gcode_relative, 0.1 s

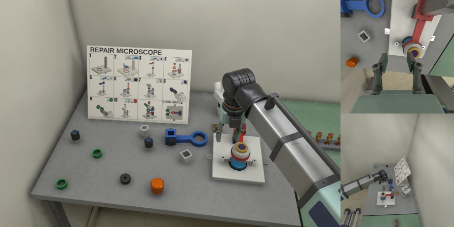R 379 -576 153, 0 -3 -100, -98 -18 0, 49. Base. Camera 486 142 891, 9 -73 -67, -99 -12 1

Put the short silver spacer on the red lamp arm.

G91 G1 X18.5 Y-1.1 Z-9.0 A0.3 B0.2 C3.3 S49.1
